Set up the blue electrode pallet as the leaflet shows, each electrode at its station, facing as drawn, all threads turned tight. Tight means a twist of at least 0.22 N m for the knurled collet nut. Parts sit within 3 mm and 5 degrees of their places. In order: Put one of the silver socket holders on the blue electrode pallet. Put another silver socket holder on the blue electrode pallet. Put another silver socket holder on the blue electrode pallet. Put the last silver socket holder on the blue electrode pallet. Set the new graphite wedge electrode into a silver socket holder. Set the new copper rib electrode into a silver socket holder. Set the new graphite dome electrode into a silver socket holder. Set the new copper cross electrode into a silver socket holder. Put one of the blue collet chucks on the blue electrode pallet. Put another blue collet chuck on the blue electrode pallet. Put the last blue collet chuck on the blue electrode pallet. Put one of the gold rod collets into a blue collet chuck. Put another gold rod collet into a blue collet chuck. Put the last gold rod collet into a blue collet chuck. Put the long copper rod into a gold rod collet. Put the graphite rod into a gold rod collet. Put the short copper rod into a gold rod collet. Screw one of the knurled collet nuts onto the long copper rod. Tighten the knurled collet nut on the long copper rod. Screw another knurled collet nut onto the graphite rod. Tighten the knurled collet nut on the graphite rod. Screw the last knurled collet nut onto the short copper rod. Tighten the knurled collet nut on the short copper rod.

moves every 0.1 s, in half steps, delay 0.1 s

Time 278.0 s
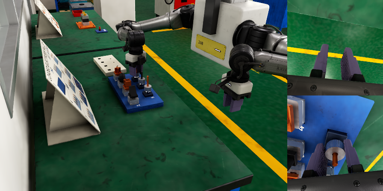C531 R490647545500600500570500571034e473614624 L575627436500600501465500594027e655588417

R500500500500522500500
hold
hold
R500500498500512500500
R500500498500524500500
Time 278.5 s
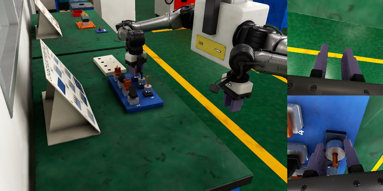C531 R490647545500600500579500561033e473614624 L576627436500600501465500594027e655588417

R500500498498528500500
R500500500498524500500
R500500500500518500500
hold
hold
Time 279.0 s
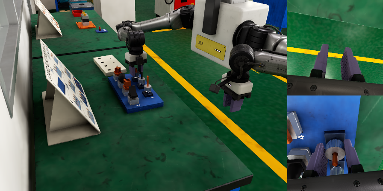C531 R490647545500600500589500546033e474615624 L575627436500600501465500594027e655588417

R500500500500504500513
hold
hold
hold
hold
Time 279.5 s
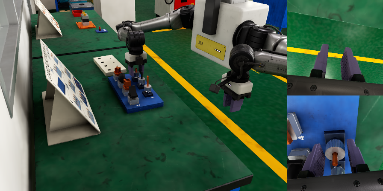C531 R490647545500600500589500545046e474615624 L576627436500600501465500594027e655588417

hold
R500498500 L500500500500500500540
R500490500 L500500500500500500540
R500476500 L500500500500500500540
R500464500 L500500500500500500540
R497458503500496500500e493472497 L500500500500500500540
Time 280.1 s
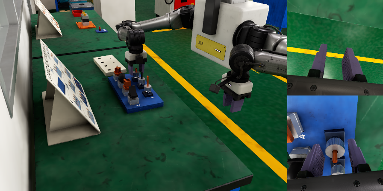C531 R490645545500600500590500544046e473614623 L576627436500600501465500594035e655588417

R485454514500482500500e492448518 L500500500500500500540
R473452528500464500500e495440536 L500500500500500500540
R462456541500450500500 L498500502500500500532
R455462547500442500500
R451468549500438500500
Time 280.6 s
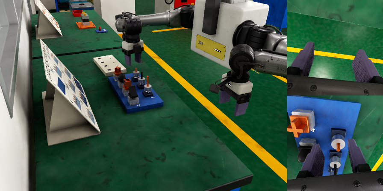C531 R485633550499600500577501564046e472603629 L575627436500600501465500594077e655588417

R451470549500438500500
R451470549502438500500
R451470549502438500540
R451470549500438500540
R452472551500438500540
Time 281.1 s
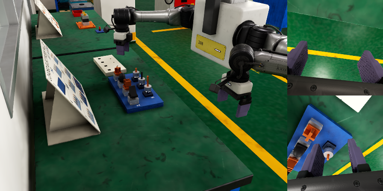C531 R472624563500600500530500595046e476598643 L575627436500600500465500594094e655588417

R454474551500440500540
R455476547500442500533
R459480539500450500500
R466486534500462502500
R476494524500474502500
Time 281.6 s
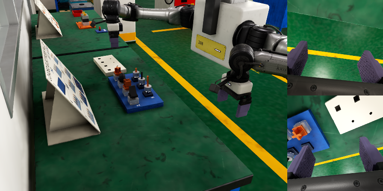C531 R460618576501600499478501598086e480595652 L575627436500600500465500594094e655588417

R485500516500484500500
R493504508502492500500
R498502502
hold
hold
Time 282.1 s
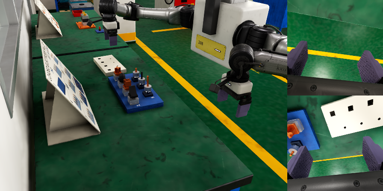C531 R456617580500600500464500593094e481595654 L575627436500600500465500594094e655588417

hold
hold
hold
hold
hold
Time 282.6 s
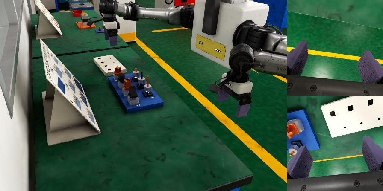C531 R456617580500600500465500594094e481595654 L575627436500600500465500594094e655588417

hold
hold
hold
hold
hold
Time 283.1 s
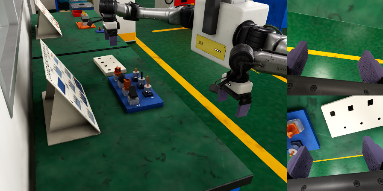C531 R457617580500600500465500594094e481595654 L575627436500600500465500594094e654588417

done
